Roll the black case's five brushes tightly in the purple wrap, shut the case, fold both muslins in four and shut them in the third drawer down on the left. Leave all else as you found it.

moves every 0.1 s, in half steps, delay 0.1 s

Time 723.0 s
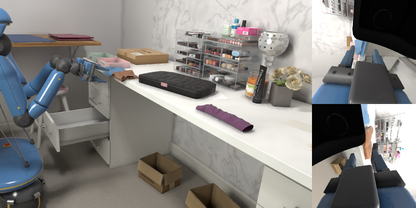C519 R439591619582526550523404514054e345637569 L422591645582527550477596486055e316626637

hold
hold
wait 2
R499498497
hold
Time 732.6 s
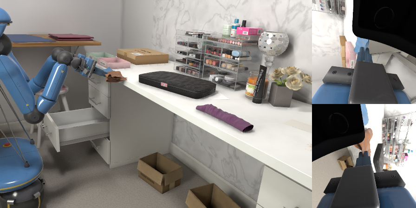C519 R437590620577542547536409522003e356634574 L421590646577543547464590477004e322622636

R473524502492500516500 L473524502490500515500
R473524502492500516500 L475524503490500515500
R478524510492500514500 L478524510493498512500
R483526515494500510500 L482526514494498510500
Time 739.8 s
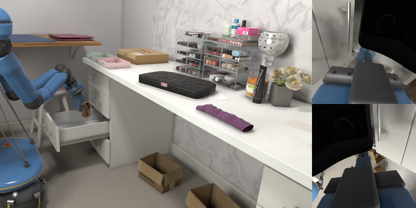C519 R388657694541588524575452545003e342627606 L372657720541588525425548454004e288637664

R508542514 L508544514
R515550507 L514548508
R515550507 L515548507
R514548508 L515548507
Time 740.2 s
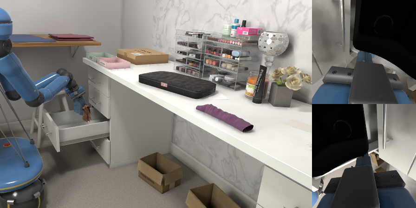C519 R389666698540588524575453546003e342625608 L373666724540588525425547454004e288637664

R514548508 L515550507
R514550508 L514550508
R514544508 L512544507
R510526504 L507526504
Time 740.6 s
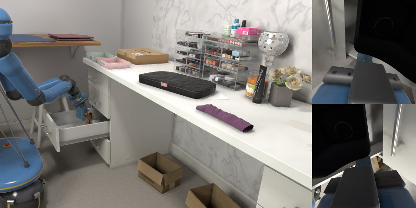C519 R392677700540588524575453546003e344623610 L376677726540588525425547454004e289637665

R503508499
hold
hold
hold
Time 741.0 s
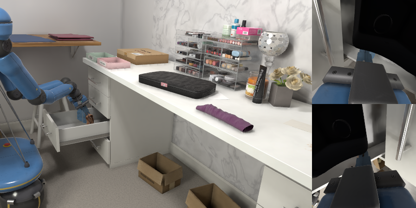C519 R393681700540588524575453546003e345623611 L377681727540588525425547454004e289637665

hold
hold
hold
hold
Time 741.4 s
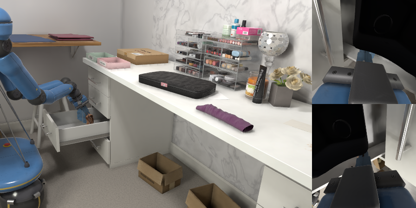C519 R393681700540588524575453546003e345623611 L377681727540588525425547454004e289637665

hold
hold
hold
hold
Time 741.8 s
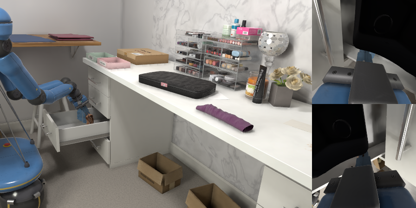C519 R393681700540588524575453546003e345623611 L377681727540588525425547454004e289637665

hold
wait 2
R505506508502500497500 L506506506500500496500
R510512514505500492500 L510512511503500492500
R512514515506500490500 L510514514505500492500
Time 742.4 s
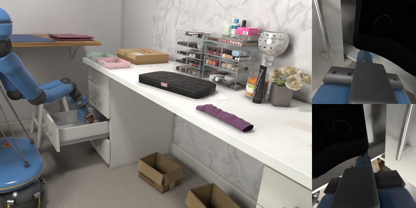C519 R394682701541588525575452546003e345623611 L378681727541587525425549454004e289637665

R510512514508498491500 L510514514505500492500
R508514510507498493500 L508516510505500492500
R507518504504500493500 L508518505504500493500
R507518504504500493500 L505520503504500493500
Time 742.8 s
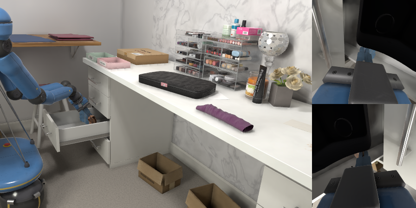C519 R396685704547583529571445544003e345622612 L380685730547584528429555456004e289637665

R507518504504500493500 L505518503504500493500
R505518503504500493500 L505518503504500493500
R503518502503500495500 L505518503503500495500
R497516498 L497516498
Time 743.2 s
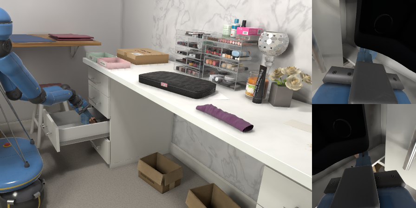C519 R398689705551580532568440542003e344622612 L382689731551580531432560458004e288637665

R488510493 L488510493
R483508489499500502500 L483508489499500502500
R483508489498500503500 L483506489
R484508492498500503500 L485508490498500503500
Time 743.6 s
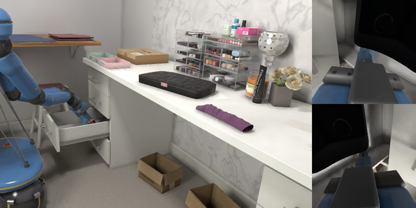C519 R396692703552579532568439541003e343623611 L380692730552580531432560458004e286638663

R485508490498500503500 L485510490
R486510489498500503500 L485508490498500503500
R485510490 L485508490498500503500
R484508492499500502500 L486510492498500503500
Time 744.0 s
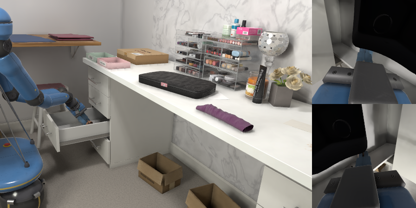C519 R392694701550581531569442543003e342624610 L376694727550581530431558458004e284638662

R486508492498500503500 L486510492
R486510492498500503500 L485510490498500503500
R485510490498500503500 L485508490
R485510490498500503500 L485508493498500503500
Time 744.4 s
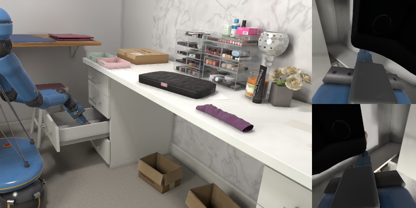C519 R389696700548582530570443543003e341625608 L373696725548583529429556457004e282638660

R486510492498500503500 L486510492498500503500
R486512492498500503500 L486512492498500503500
R486512492498500503500 L486514492
R488514493 L486514492498500503500
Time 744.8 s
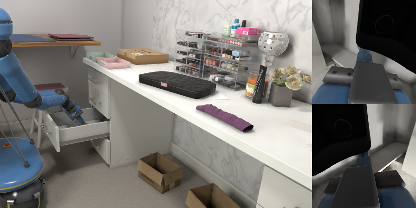C519 R386699698546584528572446544003e340626607 L370699724546584528428554456004e280639659

R488514493498500503500 L486514492
R486514492 L486514492498500503500
R486514492498500503500 L486514492498500503500
R486514492 L488514493498500503500
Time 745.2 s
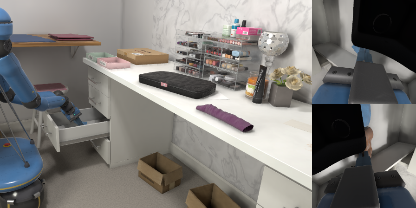C519 R383702696544585527573448545003e339627606 L367702722544586526427552455004e278639658

R487512494498500503500 L488514493
R493508496 L493508496499500502500
R498502499
hold
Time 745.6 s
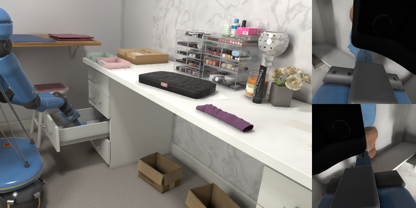C519 R380705694543587526574450545003e339627606 L365705720543587525426550455004e277639657

hold
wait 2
R497502498 L497502498
R495506497499500502500 L493506496499500502500
R493508496498500503500 L492508497498500503500
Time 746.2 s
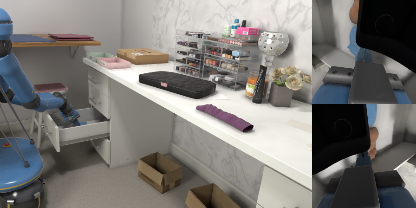C519 R380705694542587526574450545003e338627606 L364705720543587525426549455004e277639657

R492508497498500503500 L492508497
R493508496498500503500 L493508496498500503500
R493508496 L493510496500500504500
R493508496498502503500 L493508496500500504500
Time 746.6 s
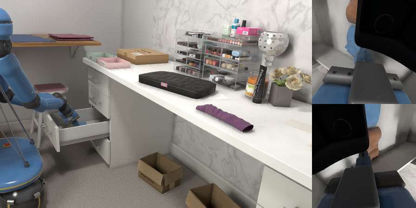C519 R379707693540588525575453546003e338627606 L363707719540588524425547454004e277639657

R493508496 L492508495
R493508496498500503500 L493508496499500502500
R492510495 L493508496499500502500
R493508496499500502500 L493508496498500503500
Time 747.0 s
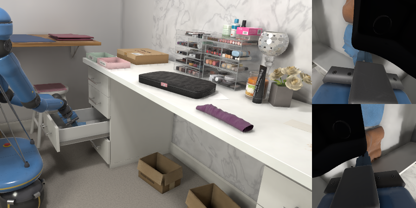C519 R377709692539589523576455546003e338627606 L361709718539589524424545454004e277639657

R493508496499500502500 L493510496
R493510496498500503500 L493508496499500502500
R493510496 L493508496498500503500
R495506497499500502500 L493508496
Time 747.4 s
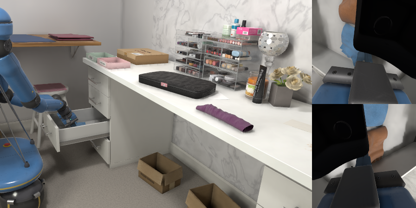C519 R375711692537590522577457547003e338626607 L360711717537590523423543453004e277639656

R498504496
hold
hold
R500498500500500500517 L500500500500500500517
R498498499
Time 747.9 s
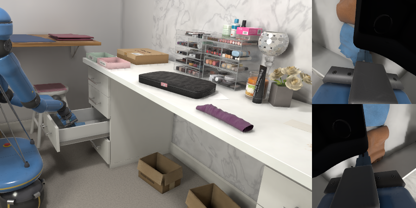C519 R375712691537590522577457547003e338626607 L359712717536591522423542453004e276639656

R498498499500500500533 L498498499500500500533
R498498499 L497496498
R497498501
R497498501
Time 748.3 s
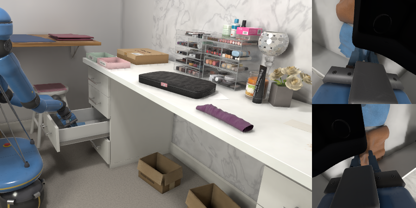C519 R375712691537590522577457547034e338627606 L359712717536591522423543453036e276639656

L500498500
hold
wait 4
R495488497 L495488497
R488478493 L490478494
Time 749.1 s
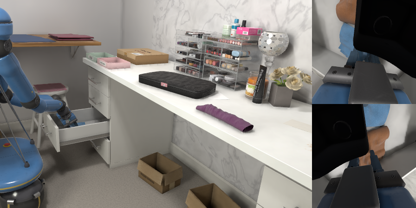C519 R374712691537590522577457547036e338627606 L358712717536591522423542453037e276639656

R487474490499498502500 L486474492
R487474490 L486474492
R490474494 L488474493
R490474494 L490472496
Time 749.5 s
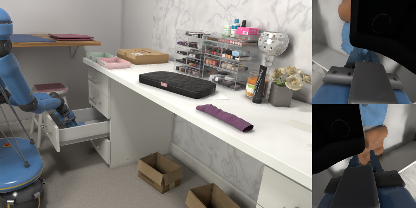C519 R372706689536591522577458548036e336630601 L356706715536591522423543453037e272639653

R490472494 L489472495
R490472494 L490472494
R492472495 L492472495
R492472495 L492474495
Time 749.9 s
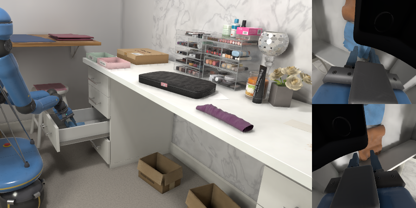C519 R369700688536591522577458548036e335631598 L354700714536590522423543453037e270639651

R490472494 L490472494
R490474496 L492474495
R494484499 L495484497
hold
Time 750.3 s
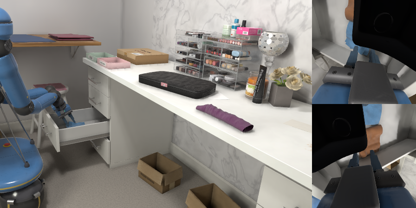C519 R367694687536591522577458548036e334633595 L351694713536590522423543453037e268639650

R501500498
hold
R501496498500500500509 L500500500500498500514
R500476496 L502498504498498503500
R501454491 L505496508497500505500
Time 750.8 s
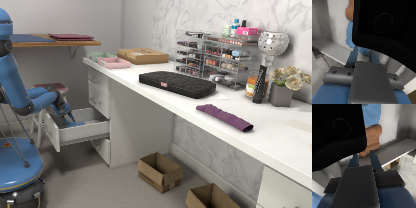C519 R367693686536591522577458548036e334633595 L351694713536591522423543452037e268639649

R502444489500502500500 L507496511497500505500
R502444489 L507498511497500505500
R502444489 L506498509497500505500
R504448486 L506496509497500505500
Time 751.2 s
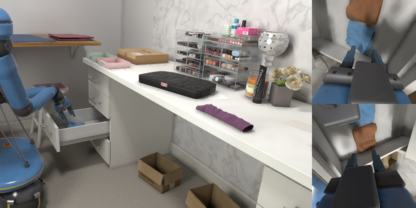C519 R367682684536591522578458547045e333634593 L353693715533592520421538451051e271639652

R511462467 L505498508497500505500
R520478449499500502500 L502502508497500505500
R524484442 L502502508497500505500
R525484440499500502500 L503502507497500505500
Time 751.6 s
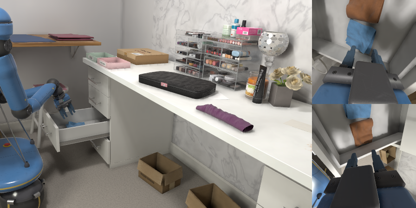C519 R370673677535591522578458547045e334635587 L354693716529594518420534450051e275639655

R525484440 L503502507497500505500
R525484440499500502500 L502502508497500505500
R525486440 L502502508497500505500
R525484440497500501500 L503502507497500505500
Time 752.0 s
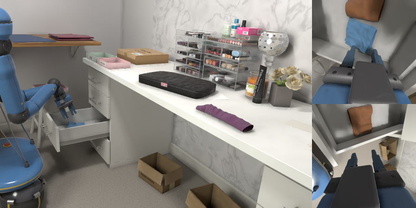C519 R376670664534592522578460547045e333638578 L354694718525596515419529450051e278639658

R525484440 L501502506497500505500
R524484442499502502500 L502502508497500505500
R525484440 L502500508498500503500
R525484440499500502500 L503502507497500505500
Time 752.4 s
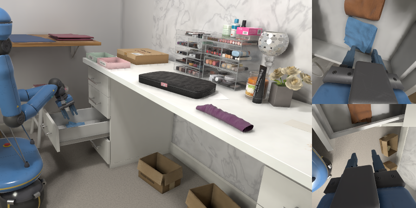C519 R381666650533592521579461548045e332639569 L355694720521597513418525449051e281639661

R525484440 L503502507497500505500
R523486444497500501500 L503500507498500503500
R514492466 L500502504
L499500502499500502500
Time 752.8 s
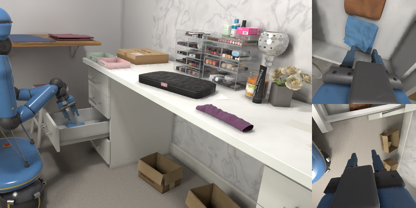C519 R387663637532593520579462548045e330639563 L355695721518598511417521448051e284638663

hold
hold
L502506508499500502493
L504514517499500506500
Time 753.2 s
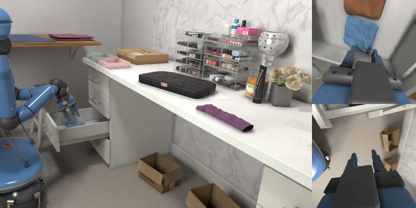C519 R387662636532593520579463548045e329639563 L355695722518598510417520448051e284638663

L504516519499500506500
L506516518497502505493
L504516517497502505500
L504514519497500505493
